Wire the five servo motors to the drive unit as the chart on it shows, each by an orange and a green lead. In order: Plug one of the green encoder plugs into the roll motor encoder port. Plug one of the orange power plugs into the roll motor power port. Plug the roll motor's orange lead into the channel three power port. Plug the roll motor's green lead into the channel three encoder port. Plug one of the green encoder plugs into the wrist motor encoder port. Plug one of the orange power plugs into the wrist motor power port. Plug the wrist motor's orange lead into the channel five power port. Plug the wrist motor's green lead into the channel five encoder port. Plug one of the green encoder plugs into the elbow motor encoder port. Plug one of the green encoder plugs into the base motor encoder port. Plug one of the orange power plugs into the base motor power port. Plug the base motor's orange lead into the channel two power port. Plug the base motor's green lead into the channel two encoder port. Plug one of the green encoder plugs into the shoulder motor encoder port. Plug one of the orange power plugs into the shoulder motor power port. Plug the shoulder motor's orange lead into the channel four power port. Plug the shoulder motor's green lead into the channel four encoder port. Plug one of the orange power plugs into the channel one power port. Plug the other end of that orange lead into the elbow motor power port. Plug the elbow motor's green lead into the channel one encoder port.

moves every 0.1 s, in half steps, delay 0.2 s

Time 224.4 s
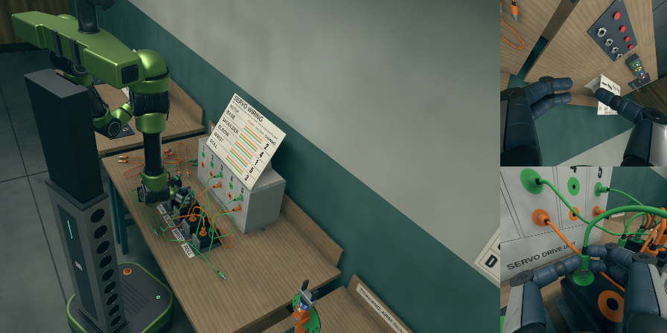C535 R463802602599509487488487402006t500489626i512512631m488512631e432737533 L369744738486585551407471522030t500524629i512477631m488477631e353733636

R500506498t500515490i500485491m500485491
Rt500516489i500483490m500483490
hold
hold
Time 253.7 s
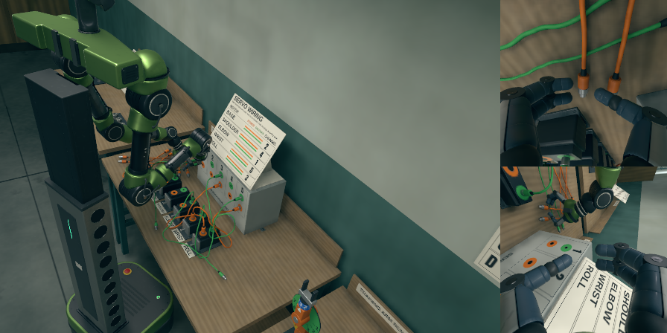C535 R459750632474546585474412539030t500476629i512523630m488523631e414736530 L433823679498599485599504511028t500523629i512478630m488478631e359733630

L500498498
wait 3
L496508498500496500500
L492518495500492500500
L490526493500490500500
L490528493500492500500
L492528495
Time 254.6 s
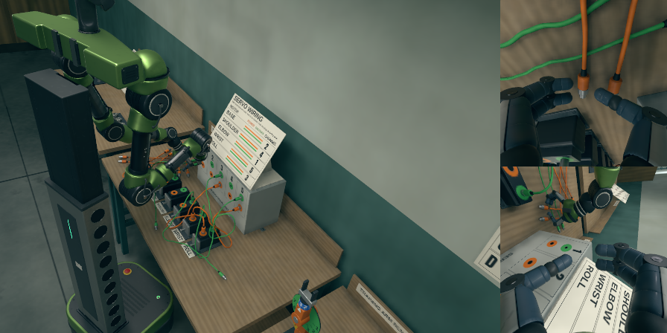C535 R459750632474546585474412539030t500476629i512523630m488523631e414736530 L432824678498599485599504513028t500523629i512478630m488478631e359733630

L494526498
L496518500
L496508500
L494504500t500501501
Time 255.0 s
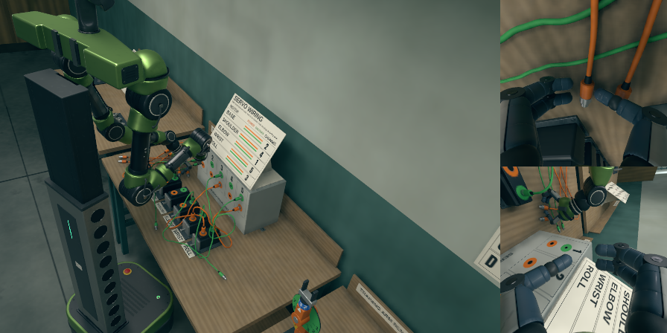C535 R459750632474546585474412539030t500476629i512523630m488523631e414736530 L431829678499599484599504517028t500523629i512478630m488478631e360733631

L492504499
hold
Lt500501502
L494504498
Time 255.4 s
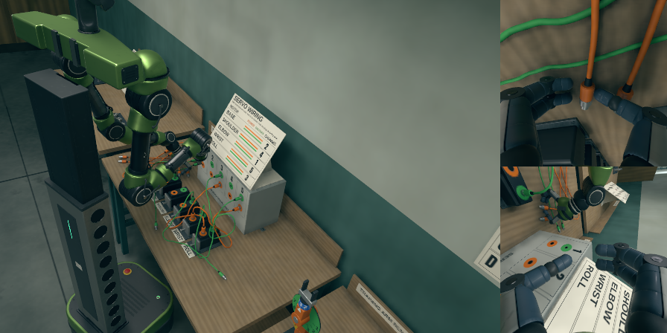C535 R459750631474545585474412539030t500476629i512523630m488523631e414736530 L431830678499599485599503517028t500523628i512478630m488478631e360733631

hold
hold
Lt500501502
Lt500496501i500505500m500505500
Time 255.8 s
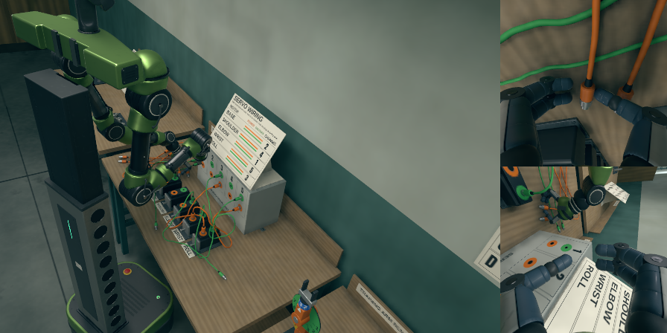C535 R459750631474545585474412539030t500476629i512523630m488523631e414736530 L431830678499599485599503517028t500523629i512478630m488478631e360733631

L494504498
L494504498t500495500i500505500m500505500
Lt500495500i500505500m500505500
L494504498t500495500i500505500m500505500
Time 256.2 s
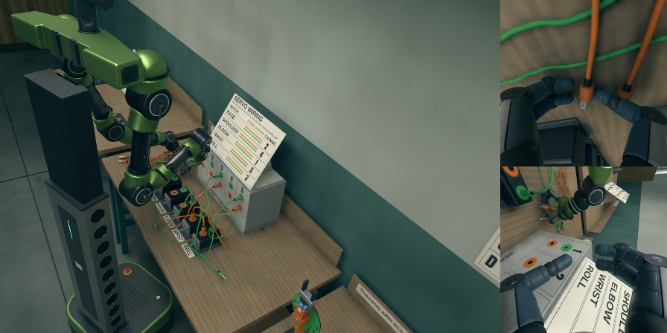C535 R459750631474545585474412539030t500476629i512523630m488523631e414736530 L431830678499599485599503517022t500520629i512481631m488481631e360733631

Li500505500m500505500
L496504498t500497499i500502499m500503499
Lt500489493i500508495m500509495
Lt500482487i500514491m500514491
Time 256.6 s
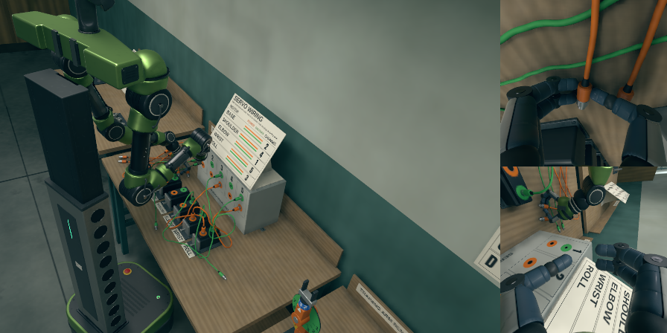C535 R459750632474546585474412539030t500476629i512523630m488523631e414736530 L431830678499599485599503517015t500517629i512485631m488485631e360733631

Lt500481486i500515491m500516490
Li500516492
Lt500482489m500516491
Lt500483489
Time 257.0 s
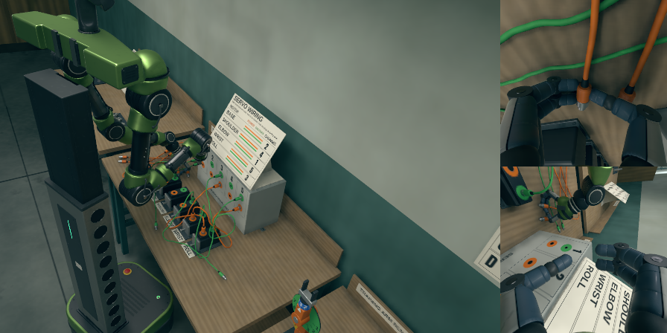C535 R459750632474546585474412539030t500476629i512523630m488523631e414736530 L431830678499599484598504517012t500514627i512486629m488485630e360733631

hold
L498496498
L498474498
L498446498
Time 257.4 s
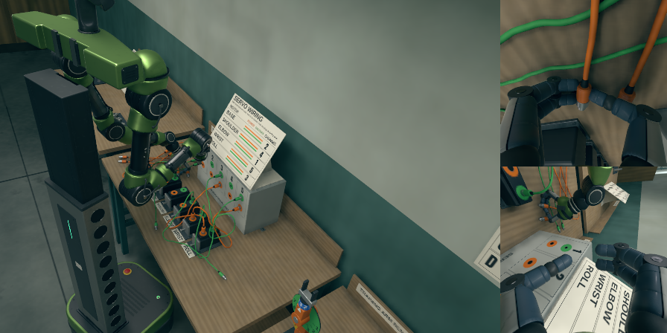C535 R459750632474546585474412539030t500476629i512523630m488523631e414736530 L431830678499599485598504517011t500514626i512486629m488485630e360733631

L498418500
L498400500
L498390498
L498386498
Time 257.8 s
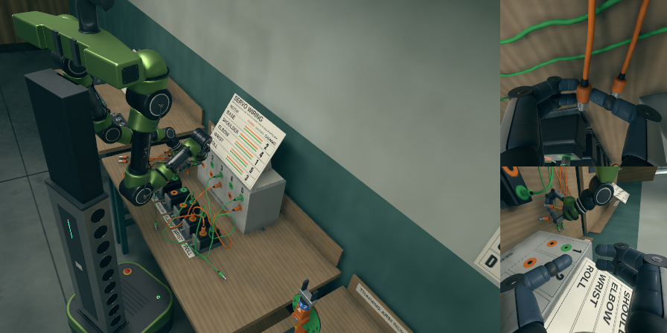C535 R459750632474546585474412539030t500476629i512523630m488523631e414736530 L431821678499599485599504517011t500514626i512486630m488485630e357734628

L498386498
L498388500t500483490i500516490
L500388498
L502384494504502500500
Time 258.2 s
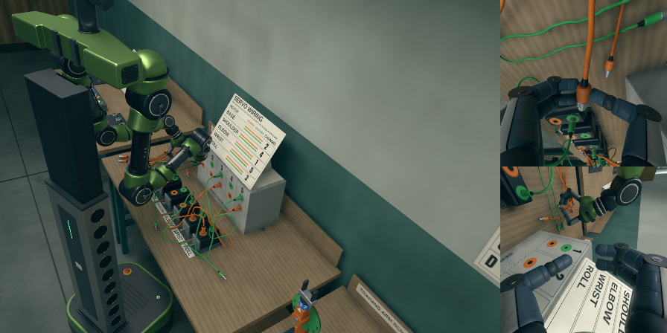C535 R459750632474545585474412539030t500476629i512523630m488523631e414736530 L431801678499599485599504517011t500514626i512486630m488485630e352736623

L511374485514508499500
L518364473524514498500
L523356462532520496500
L521352453536522497500
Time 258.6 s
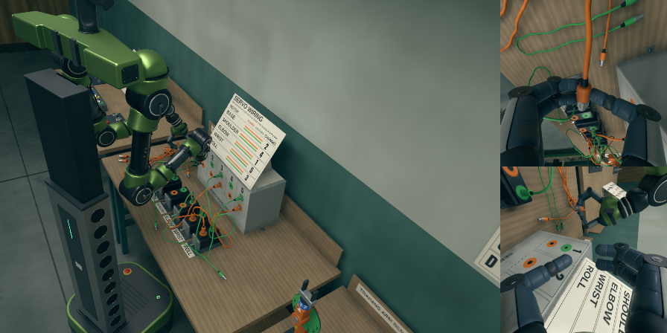C535 R459750632474546585474412539030t500476629i512523630m488523631e414736530 L432781677499599490599502514011t500514627i512486630m488485630e352736622

L520350451538522495500
L518350451541520493500
L517350453541520493500
L515350455543520493500
